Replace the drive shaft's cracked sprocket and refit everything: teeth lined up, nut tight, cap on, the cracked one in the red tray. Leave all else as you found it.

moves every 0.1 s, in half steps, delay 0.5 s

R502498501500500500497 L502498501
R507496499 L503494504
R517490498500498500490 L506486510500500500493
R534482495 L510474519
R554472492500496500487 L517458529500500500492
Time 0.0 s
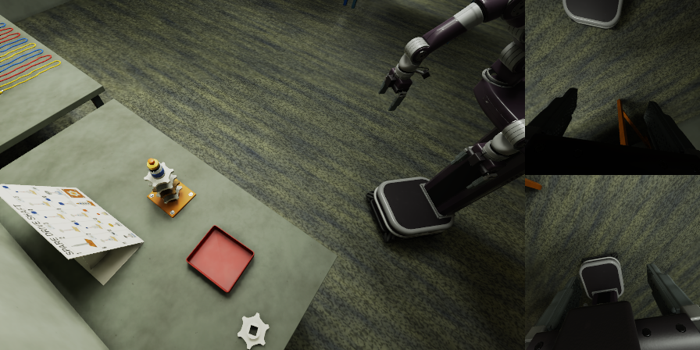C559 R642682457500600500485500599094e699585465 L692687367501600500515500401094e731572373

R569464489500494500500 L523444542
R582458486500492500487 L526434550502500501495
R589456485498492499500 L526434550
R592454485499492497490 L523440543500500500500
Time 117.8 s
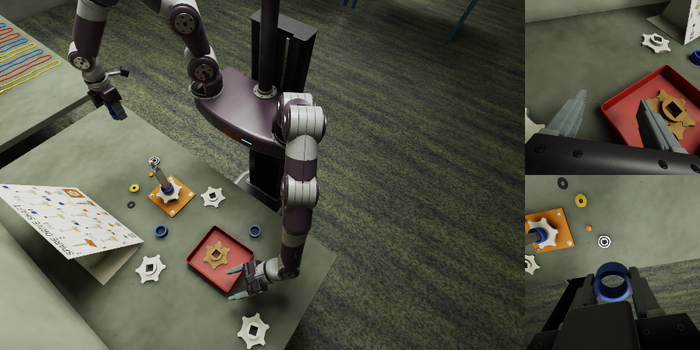C559 R374673420500600500420500560047e420566433 L481731278420557481476499597071e529637323

L529502457500462500500
L529502457500462500500
L531500458498462499500
L531502458498462499500
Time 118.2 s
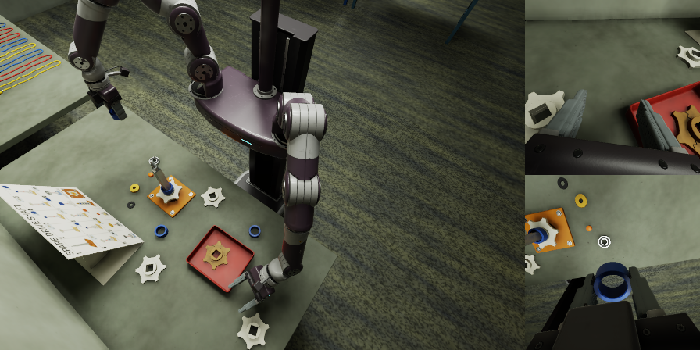C559 R374673420500600500420500560047e420566433 L487731269428557460451499587071e530637324

L531500458498464499500
L527502466500470500500
L520500474500476500500
L512498486500484500500
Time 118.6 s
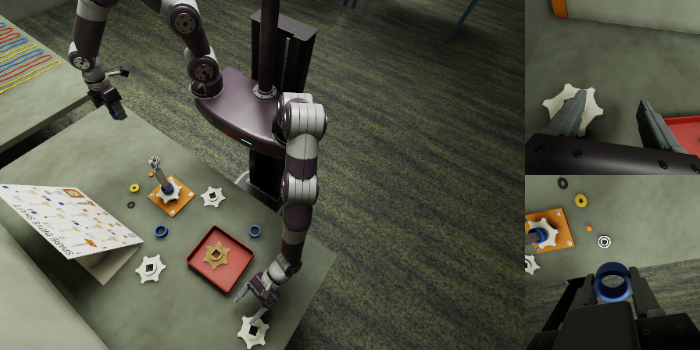C559 R374673419500600500420500560047e420566433 L493732259441557443430499571071e529638326

hold
hold
hold
hold
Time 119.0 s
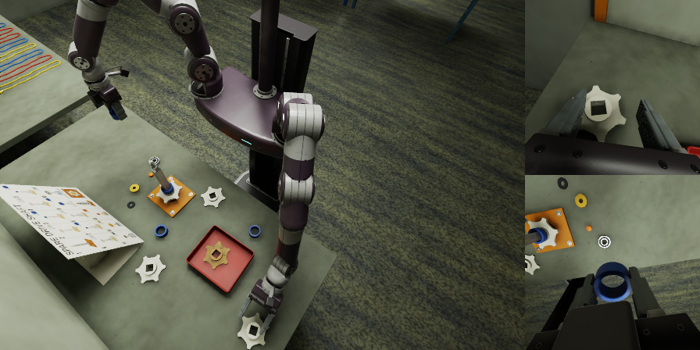C559 R374673420500600500420500560047e420566433 L499733251455557431416499554071e528640327

hold
L499498502
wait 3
L500506496
L500516487
L499530479
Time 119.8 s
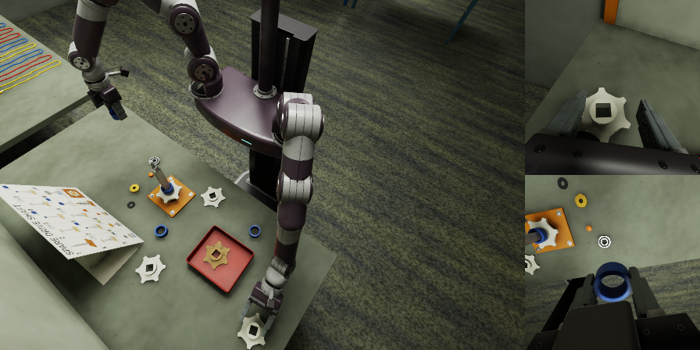C559 R374673419500600500420500560047e420566433 L500733250460557428413499548071e527641327

L500538475
L500536482
L501526494
L502516501498500499500
L501510503
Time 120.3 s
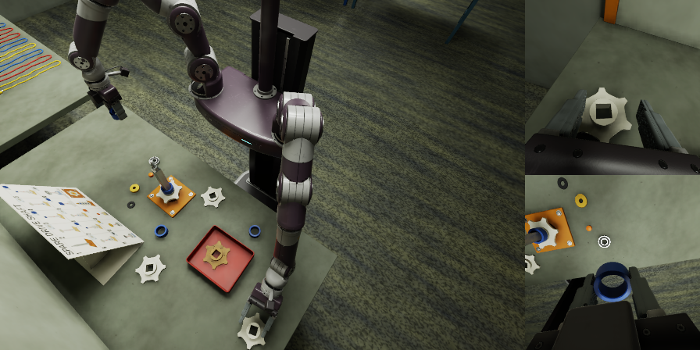C559 R374673420500600500420500560047e420566433 L500734248460557428413499548071e527643327

L500504500
hold
L502502501
L501502503500500500460
